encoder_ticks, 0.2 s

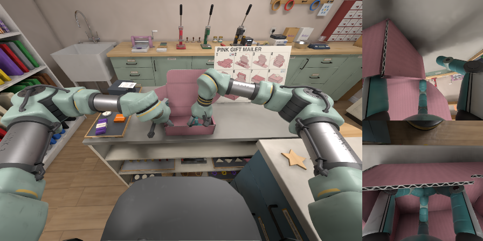R joints 88 27 -87 97 -123 105 155, 502 -79 858, 2 11 -99, 47 88 10, 0, tips 0 -5 127, 7 6 129, -5 7 128. L joints 91 31 -92 126 -165 108 164, 525 81 907, 65 -7 -76, -13 97 -20, 63, tips 0 39 141, 32 -16 140, -37 -21 141. Torso joints 261. Base. Head 0 45. Camera 99 -1 1300, 71 0 -71, 0 -100 0
3054,2353,1062,3157,649,3244,3816,0,0,-5,127,7,6,129,-5,7,128,3085,2396,1006,3480,173,3272,3914,63,0,39,141,32,-16,140,-37,-21,141,261,0,0,2048,2048,2560

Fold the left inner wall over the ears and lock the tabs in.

3039,2355,1057,3152,648,3237,3814,0,0,-7,130,5,3,129,-5,3,129,3074,2396,1004,3446,212,3266,3890,48,0,39,141,22,-8,136,-15,-5,137,260,0,0,2048,2047,2560
